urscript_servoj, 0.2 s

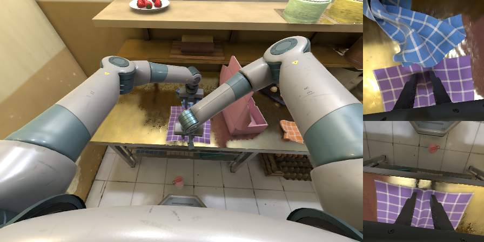R joints 91 8 -128 117 57 -64 123, 487 -14 16, 26 -1 -97, 3 100 0, 35. L joints 82 3 -110 62 -88 68 59, 682 -23 13, 0 0 -100, -3 -100 0, 33. Torso joints 777. Base. Head 3 54. Camera 129 3 671, 58 3 -81, 5 -100 0
servoj([1.5929, 0.1468, -2.2274, 2.0431, 0.9909, -1.1174, 2.1446]) # right
rq_move(186) # right
servoj([1.4270, 0.0536, -1.9214, 1.0851, -1.5389, 1.1846, 1.0217]) # left
rq_move(189) # left
set_torso([0.777])
set_base([0.000, 0.000, 0.0000])
set_head([0.0498, 0.9482])

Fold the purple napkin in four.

servoj([1.5895, 0.1430, -2.2267, 2.0377, 0.9918, -1.1166, 2.1438]) # right
rq_move(206) # right
servoj([1.4248, 0.0576, -1.9224, 1.0857, -1.5397, 1.1832, 1.0188]) # left
rq_move(206) # left
set_base([0.000, 0.000, 0.0001])
